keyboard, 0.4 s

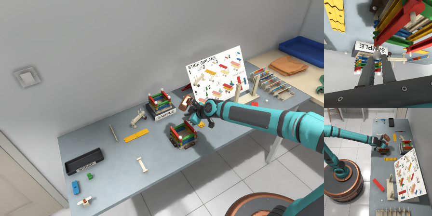R 58 790 781, -57 67 48, -47 21 -86, 15. Base. Camera 902, -6 67 74, 100 9 0

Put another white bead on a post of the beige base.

> a1 f4 w1 l1 x15
